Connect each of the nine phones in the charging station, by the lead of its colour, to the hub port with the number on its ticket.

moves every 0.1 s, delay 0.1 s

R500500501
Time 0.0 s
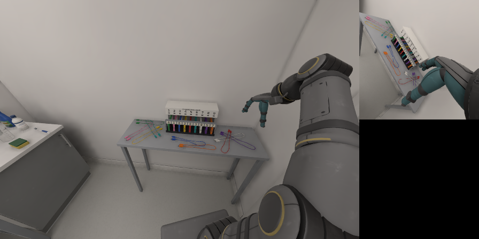C536 R571566344500600500479500598080t513490603i518589604m503590605e542552260

B501503499
B502509496
B505519491
B508529487
B511539482
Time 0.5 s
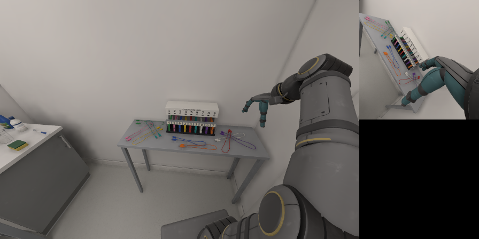C536 R571566344500600500479500598080t513490603i518589604m503590605e541552260

B513548479
B515555475
B518561472
B519566470
B520570468
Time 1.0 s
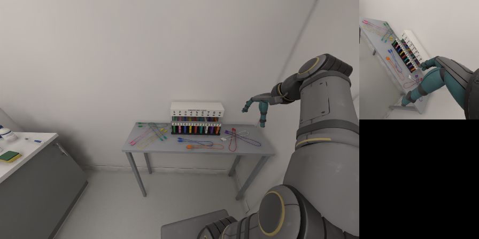C536 R571566344500600500479500598080t513490603i518589604m503590605e541552260

B520572467
B521572467
B521571468
B520569469
B519565470
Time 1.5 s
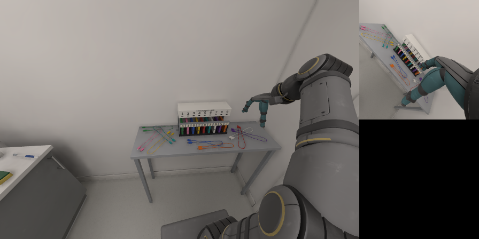C536 R571566344500600500479500598080t513490603i518589604m503590605e542552260

B517560472
B515553475
B513546479
B510537483
B508528488
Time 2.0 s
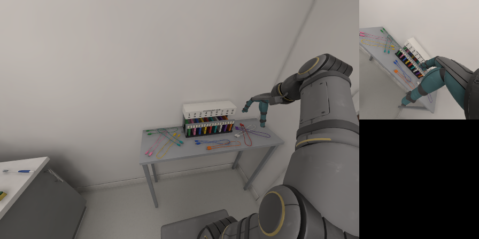C536 R572566344500600500479500598080t513490603i518589604m503590605e542552260

B505518492
hold
hold
hold
hold
